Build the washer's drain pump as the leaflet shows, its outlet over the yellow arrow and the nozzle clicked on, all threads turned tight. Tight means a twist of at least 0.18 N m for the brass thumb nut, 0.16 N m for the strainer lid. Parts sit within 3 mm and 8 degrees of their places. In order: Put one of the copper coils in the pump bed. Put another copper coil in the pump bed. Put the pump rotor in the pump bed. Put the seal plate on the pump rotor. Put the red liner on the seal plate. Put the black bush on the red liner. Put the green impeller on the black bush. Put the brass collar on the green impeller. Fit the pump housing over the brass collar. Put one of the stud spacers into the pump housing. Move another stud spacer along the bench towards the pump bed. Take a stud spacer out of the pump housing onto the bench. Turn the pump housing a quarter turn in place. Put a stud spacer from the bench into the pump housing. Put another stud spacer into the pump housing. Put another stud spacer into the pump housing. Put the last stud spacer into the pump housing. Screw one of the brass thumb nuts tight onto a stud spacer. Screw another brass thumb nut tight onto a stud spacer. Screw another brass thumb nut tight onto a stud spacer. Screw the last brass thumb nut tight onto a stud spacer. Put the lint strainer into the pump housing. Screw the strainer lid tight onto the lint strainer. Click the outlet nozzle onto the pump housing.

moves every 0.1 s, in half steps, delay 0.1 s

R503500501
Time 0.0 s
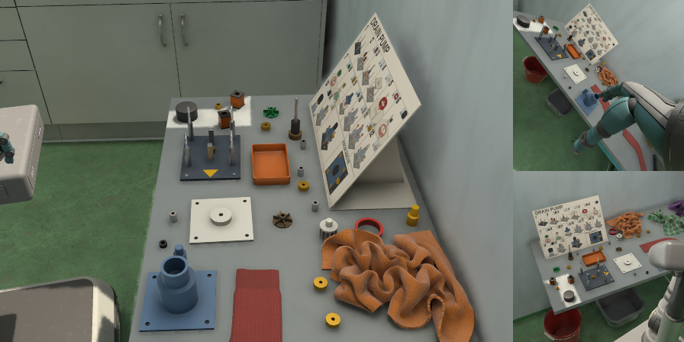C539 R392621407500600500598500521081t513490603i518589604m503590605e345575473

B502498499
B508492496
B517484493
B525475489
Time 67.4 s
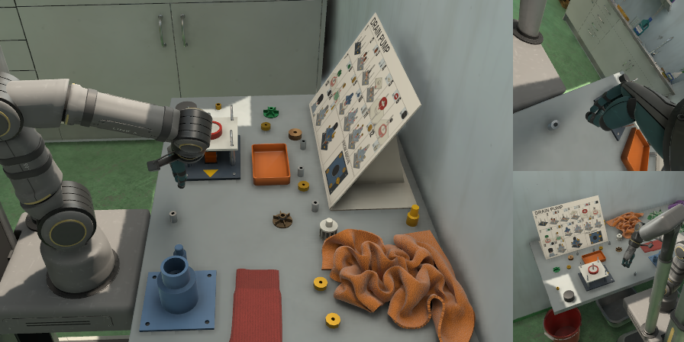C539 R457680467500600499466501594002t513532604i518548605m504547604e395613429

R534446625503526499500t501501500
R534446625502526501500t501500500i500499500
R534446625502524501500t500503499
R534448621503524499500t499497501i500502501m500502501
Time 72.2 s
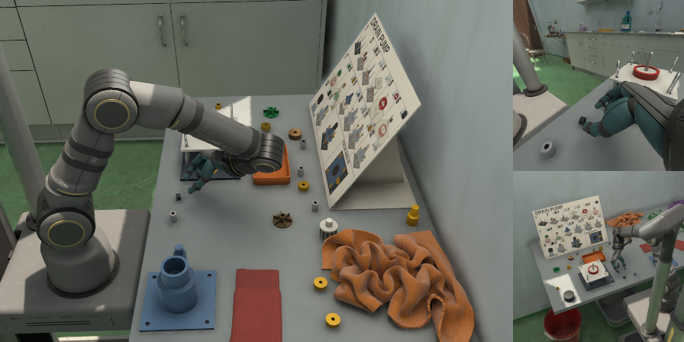C539 R460691473433571479470500595019t513517604i513562605m505536562e436620443

hold
hold
hold
R494508498
R487518495499498502500
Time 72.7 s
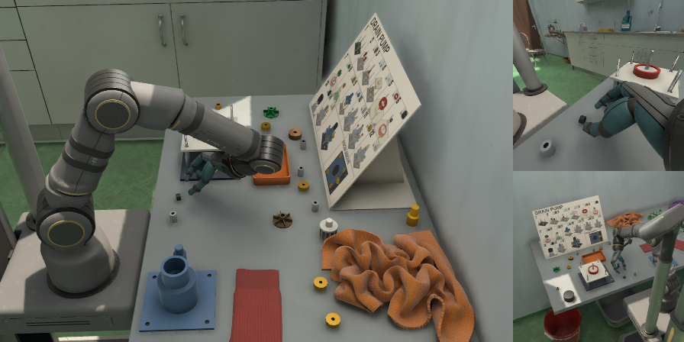C539 R460691473433571479470500595019t513517604i513562605m505536562e436620443

R483522493
R483522493
R485518494
R485516494t500503500i500498500
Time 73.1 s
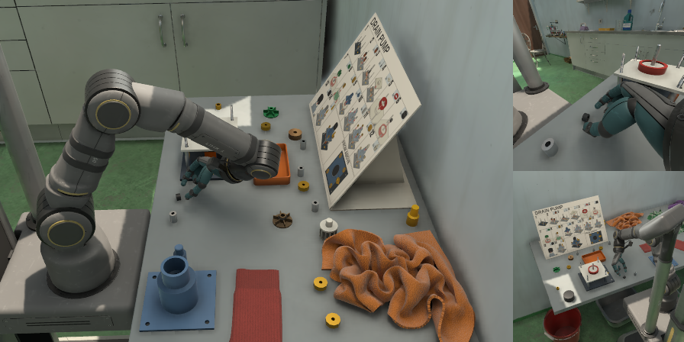C539 R458694472432570478469500595019t513517604i513562605m505536562e436620443

R485514494t500505500i500496500
R485514494i500496500
Rt500504500i500496500
Rt500504500i500496500
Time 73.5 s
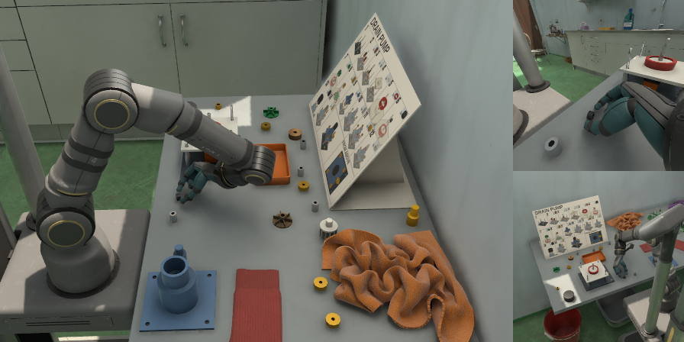C539 R455697471432570478469500595014t513521604i513559605m505536562e436620443

Rt500504500i500496500
Rt500504500i500496500
Rt500503500i500496500
Rt500504500i500496500
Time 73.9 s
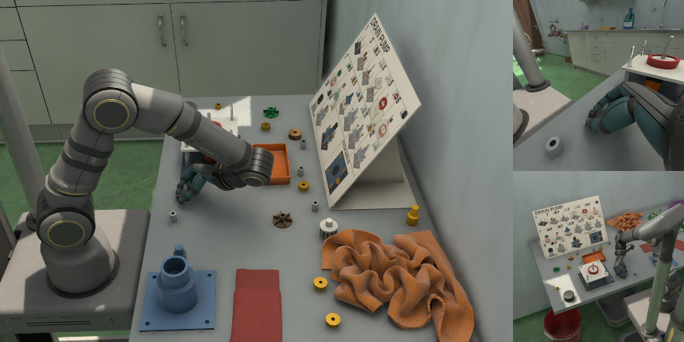C539 R454698471432570478469500595007t513525604i513554605m505536562e436619443

Ri500495500
Rt500501500i500498500
Rt500504498i501495498m500500499
Rt500509497i501491497m500500497
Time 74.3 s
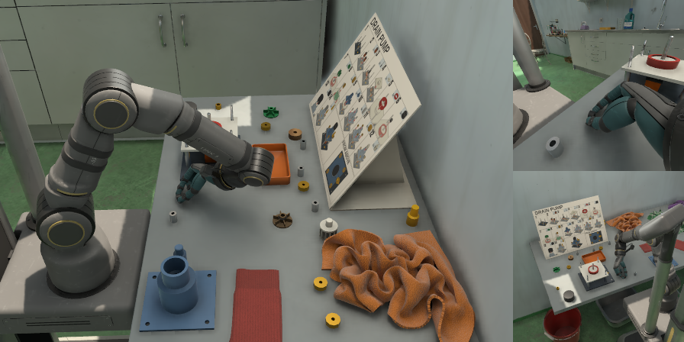C539 R454698471432570478469500595004t513527605i513552606m505536562e436619443

Rt501511496i502490496
Rm500500497
R501494498501500498500m500500497
R501482496501502498500t500507498i500495498
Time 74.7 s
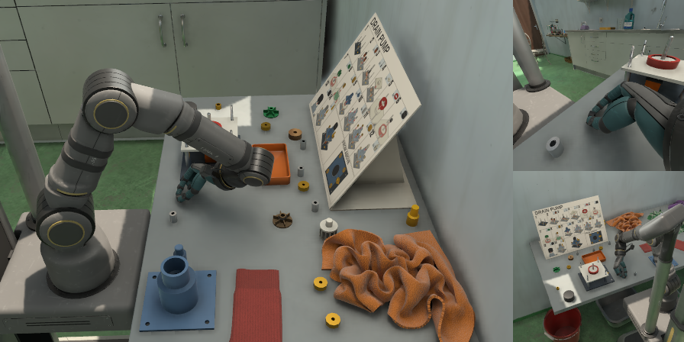C539 R454698471432570478469500595002t513528604i514549605m505537559e436619443

R504476495502508494500i500494498m500500497
R507478494502516490500i500495499
R510484491505526483500t500503500i500498500m500500497
R512488485504532478500m500501499
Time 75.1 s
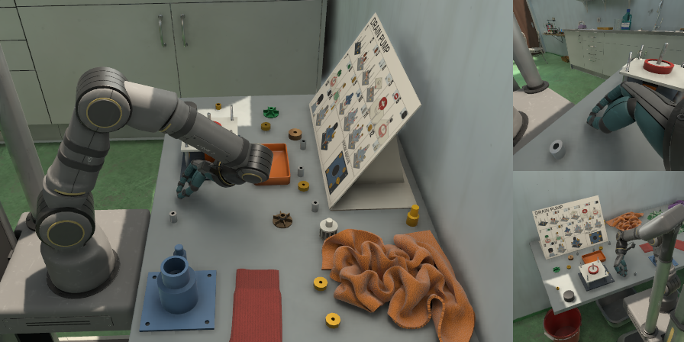C539 R455695471434573481473500596001t513529604i513549605m505537556e433618442

R518490481503536475500
R523490479502538473500t501504499i501496499m500500501
R529492477502538473500
R533492472500538472500
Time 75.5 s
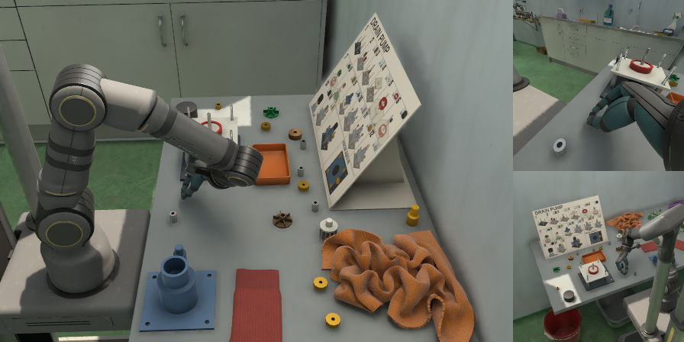C539 R458693469442581495492501600002t513529604i513550605m505537555e424614438

R536492469500538474500
R540494469497540475500
R540494471495540474500
R536496474493538474500
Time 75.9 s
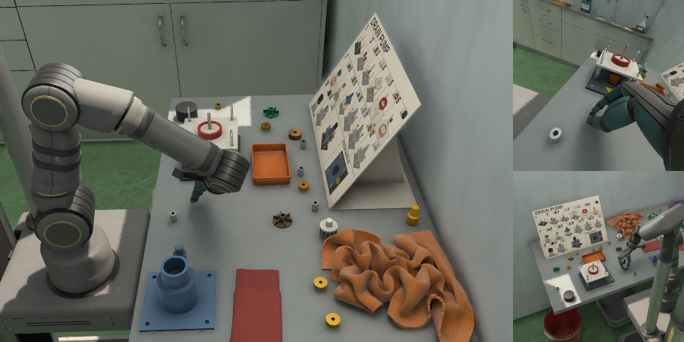C539 R464692465456589507515500599002t513529604i514550605m505537556e416612435

R531496476491538473500
R529498477491538475500
R529498477490538477500
R528498479488538476500
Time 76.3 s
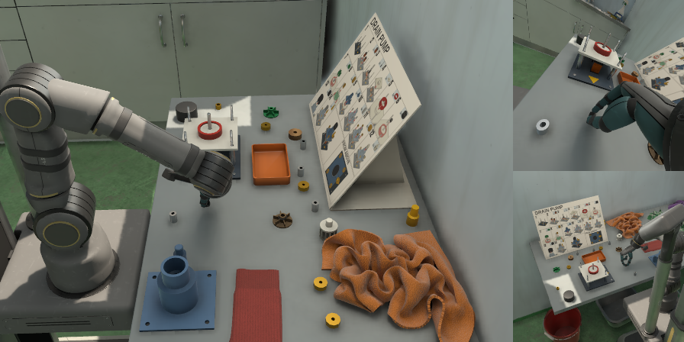C539 R470692460472595511537500593002t513529604i514550605m505537556e407612433

R530496480486538475500
R529496481485540477500
R529496481485540479500
R529498481482538480500
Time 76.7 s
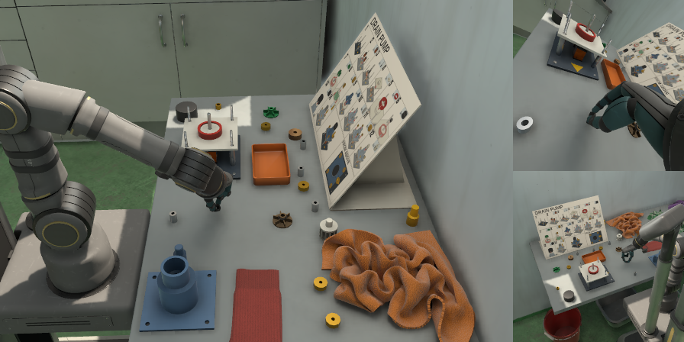C539 R475692457488599508557500582002t513529604i514550605m505537556e398612432

R529498481480538479500
R529500481480538481500
R529498481480538481500
R532498480479538483500
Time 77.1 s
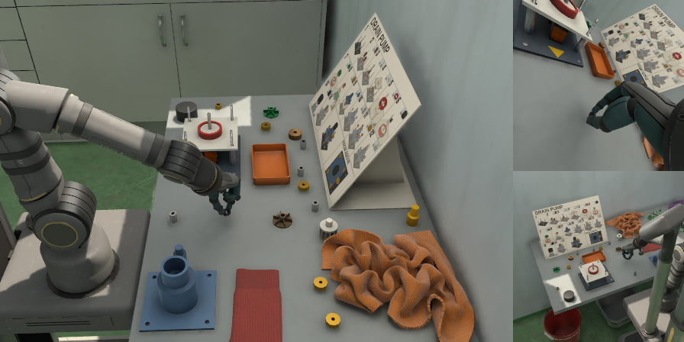C539 R481692454500600499574501567002t513529604i514550605m505537556e392613433

R531498482478538485500
R531498482477540487500
R531498482477540487500
R533498483477538489500
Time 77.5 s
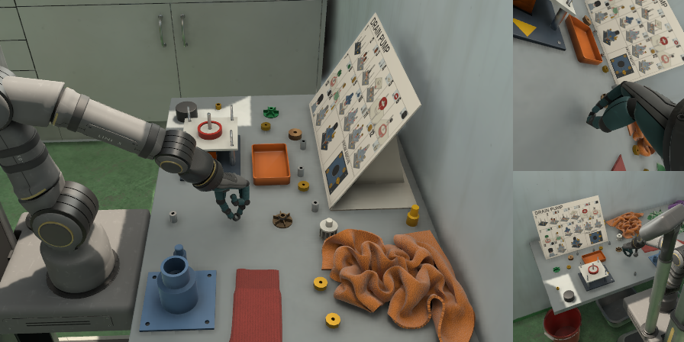C539 R486691450507599485588501548002t513529604i514550605m505537556e389614438

R533500483476538490500
R534500485476538490500
R535500484473538492500
R540500481474538494500
